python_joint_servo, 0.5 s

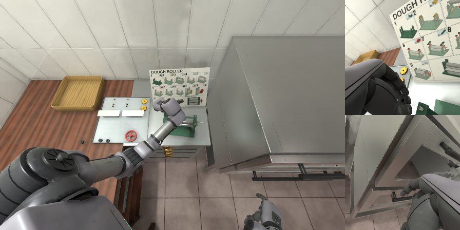R joints -15 6 125 4 -74 4, 390 -291 218, 0 0 -100, 100 0 0, 62, tips 15 -6 124, 25 99 125, 5 44 74, -11 40 66, -27 37 59. L joints 12 1 82 -36 -89 82, 477 382 172, 0 0 -100, -12 -99 0, 16, tips 15 -30 124, 22 -61 125, 5 -63 125, -12 -43 55, -28 -40 51. Torso joints 746. Base. Head 43 63. Camera 206 43 939, 33 31 -89, 68 -73 0
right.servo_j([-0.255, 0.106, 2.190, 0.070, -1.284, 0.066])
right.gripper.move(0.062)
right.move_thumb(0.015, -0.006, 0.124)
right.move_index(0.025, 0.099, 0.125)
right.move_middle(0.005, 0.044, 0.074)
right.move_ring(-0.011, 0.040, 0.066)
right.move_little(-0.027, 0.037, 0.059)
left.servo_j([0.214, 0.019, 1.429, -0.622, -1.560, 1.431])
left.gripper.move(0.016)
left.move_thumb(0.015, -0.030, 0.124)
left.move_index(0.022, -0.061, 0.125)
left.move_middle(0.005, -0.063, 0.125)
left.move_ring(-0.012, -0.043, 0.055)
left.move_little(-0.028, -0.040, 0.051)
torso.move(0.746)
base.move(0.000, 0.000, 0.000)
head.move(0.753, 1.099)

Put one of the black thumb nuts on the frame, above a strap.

right.servo_j([-0.254, 0.103, 2.190, 0.065, -1.287, 0.063])
right.gripper.move(0.063)
right.move_index(0.025, 0.098, 0.125)
right.move_little(-0.027, 0.038, 0.059)
left.servo_j([0.212, 0.020, 1.433, -0.618, -1.559, 1.430])
left.gripper.move(0.001)
left.move_thumb(0.017, -0.049, 0.118)
left.move_index(0.021, -0.051, 0.122)
left.move_middle(0.005, -0.054, 0.121)
left.move_ring(-0.012, -0.043, 0.056)
left.move_little(-0.028, -0.041, 0.050)
base.move(0.000, -0.003, -0.014)
